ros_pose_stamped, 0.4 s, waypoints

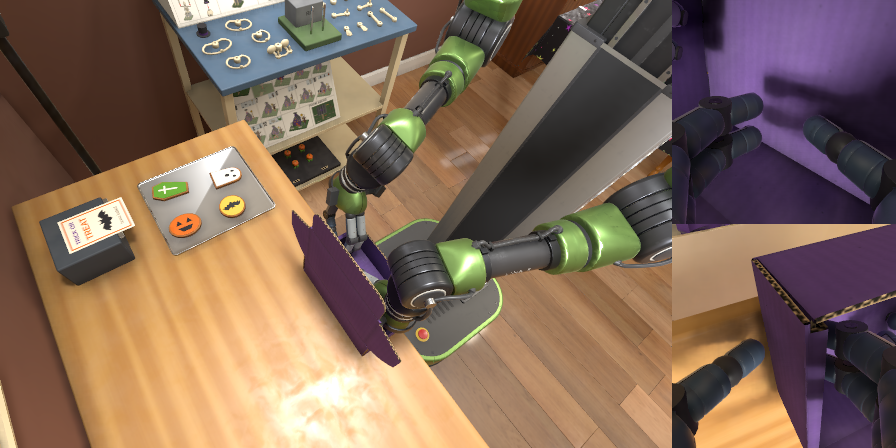R 416 -102 818, 27 35 -90, -1 93 36, 24, tips 0 -21 145, 12 20 146, -12 20 146. L 456 11 809, 10 -55 -83, -3 83 -56, 25, tips 0 21 145, 12 -21 147, -12 -21 147. Base. Camera 680 145 1486, -36 -37 -86, -82 56 11
right_pose: {position: {x: 0.4159, y: -0.1018, z: 0.8182}, orientation: {x: 0.022, y: 0.973, z: 0.183, w: 0.136}}
right_gripper: {position: 0.0244}
right_thumb: {thumb_x: 0.0000, thumb_y: -0.0211, thumb_z: 0.1451}
right_index: {index_x: 0.0115, index_y: 0.0203, index_z: 0.1464}
right_middle: {middle_x: -0.0115, middle_y: 0.0205, middle_z: 0.1465}
left_pose: {position: {x: 0.4557, y: 0.0106, z: 0.8089}, orientation: {x: -0.032, y: 0.955, z: -0.291, w: 0.045}}
left_gripper: {position: 0.0250}
left_thumb: {thumb_x: 0.0000, thumb_y: 0.0208, thumb_z: 0.1448}
left_index: {index_x: 0.0115, index_y: -0.0214, index_z: 0.1470}
left_middle: {middle_x: -0.0115, middle_y: -0.0212, middle_z: 0.1466}
base: {forward: 0.0000, left: 0.0000, turn_left: 0.000}

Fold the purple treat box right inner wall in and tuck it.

right_pose: {position: {x: 0.4159, y: -0.1018, z: 0.8432}, orientation: {x: 0.016, y: 0.983, z: 0.148, w: 0.108}}
right_gripper: {position: 0.0251}
right_thumb: {thumb_x: 0.0000, thumb_y: -0.0214, thumb_z: 0.1452}
right_index: {index_x: 0.0115, index_y: 0.0200, index_z: 0.1461}
right_middle: {middle_x: -0.0115, middle_y: 0.0209, middle_z: 0.1461}
left_pose: {position: {x: 0.4518, y: 0.0124, z: 0.7985}, orientation: {x: -0.032, y: 0.956, z: -0.290, w: 0.042}}
left_gripper: {position: 0.0588}
left_thumb: {thumb_x: 0.0000, thumb_y: 0.0546, thumb_z: 0.1477}
left_index: {index_x: 0.0115, index_y: -0.0219, index_z: 0.1475}
left_middle: {middle_x: -0.0115, middle_y: -0.0217, middle_z: 0.1470}
base: {forward: -0.0001, left: -0.0002, turn_left: 0.000}
